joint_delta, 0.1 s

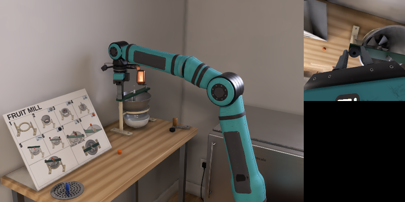R joints 27 12 73 0 95 151, 697 -318 202, 0 0 -100, 4 -100 0, 38. Camera 319 1207 689, 14 -94 -31, -99 -15 1

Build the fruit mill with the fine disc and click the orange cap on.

R500501499500500173502
